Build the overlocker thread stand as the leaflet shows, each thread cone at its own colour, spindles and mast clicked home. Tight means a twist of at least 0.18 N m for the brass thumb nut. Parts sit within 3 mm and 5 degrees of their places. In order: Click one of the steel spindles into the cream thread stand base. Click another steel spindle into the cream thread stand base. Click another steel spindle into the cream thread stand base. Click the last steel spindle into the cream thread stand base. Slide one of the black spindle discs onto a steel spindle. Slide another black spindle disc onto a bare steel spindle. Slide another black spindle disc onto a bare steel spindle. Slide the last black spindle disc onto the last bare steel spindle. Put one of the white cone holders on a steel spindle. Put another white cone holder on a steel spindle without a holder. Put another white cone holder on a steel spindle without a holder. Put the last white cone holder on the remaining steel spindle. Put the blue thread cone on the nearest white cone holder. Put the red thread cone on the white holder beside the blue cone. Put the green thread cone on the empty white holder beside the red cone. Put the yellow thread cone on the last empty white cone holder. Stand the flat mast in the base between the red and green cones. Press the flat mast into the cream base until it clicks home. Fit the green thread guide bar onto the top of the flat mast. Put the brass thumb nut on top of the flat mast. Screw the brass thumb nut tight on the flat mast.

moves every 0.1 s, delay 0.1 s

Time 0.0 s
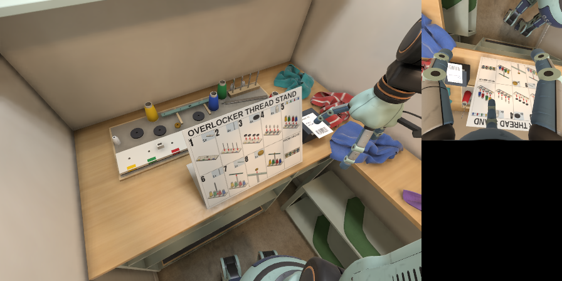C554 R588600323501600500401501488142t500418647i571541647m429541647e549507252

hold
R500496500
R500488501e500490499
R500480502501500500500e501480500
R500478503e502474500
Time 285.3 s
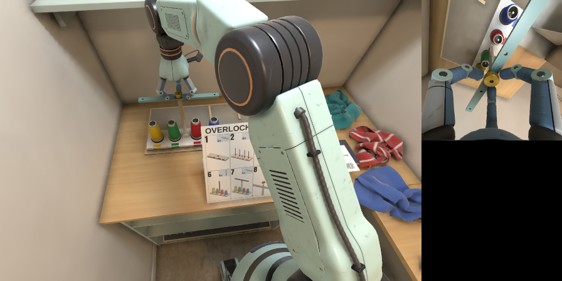C554 R473611379500600500524500403031t500476632i520512633m479512632e516537305

hold
hold
hold
Rt500505500i496497500m504498500
R500500500500502500500
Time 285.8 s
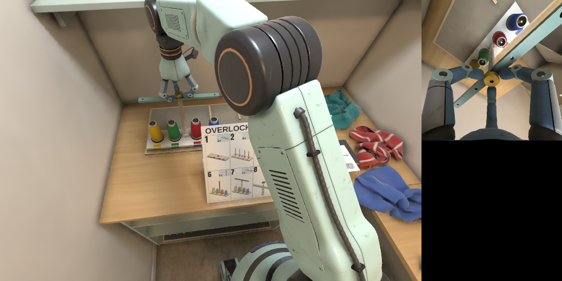C554 R473611379500600500532500405030t500477632i520512633m480511632e516537305

R500500500500508500500t500505500i496497500m504498500
R500500500500517500500t500499500i495497500m504498500
R500500500500534500500i499500500m504497500
R501501500500548500500t500500499i498499498m501499499
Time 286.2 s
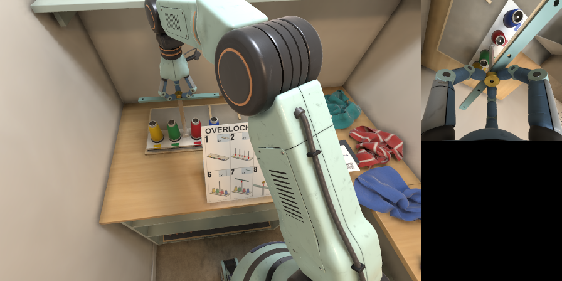C554 R473611379500600500513500401023t500479633i517509634m484510633e516537305

R500501500500554500500t500504498i495498496m504497497
R500500500500555499500t500506497i492497495m506496495
R500500500499555499500m507495495
R500500501499556500500
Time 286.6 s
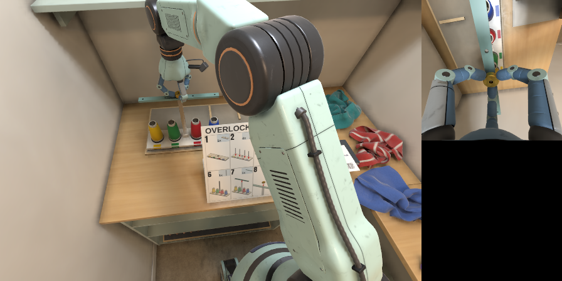C554 R473611379500600500429500429021t500481632i516508632m484510632e516537305

R500499501500555500500
R500499500500555499500
R500500500500554499500i492497496m506495496
R500500501500556500500
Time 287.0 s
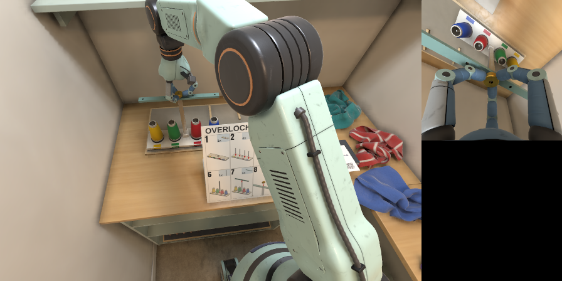C554 R473611379500600500400500505021t500481632i516508632m485510632e516537305

R501499500500555500500
R501499500499555500500
R501500500499554499500
R501500500500555499500
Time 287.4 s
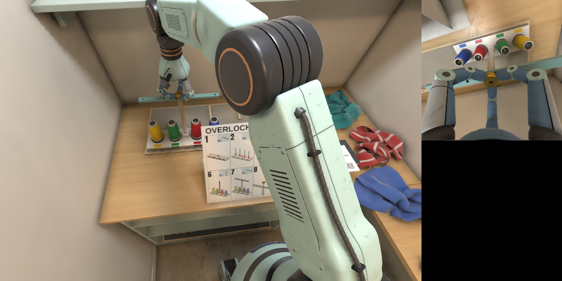C554 R473611379500600500436500577021t500481632i516508632m485510632e516537305

R501500500500556500500
R501500500500556500500
R501500499500554499500
R501500499500555499500
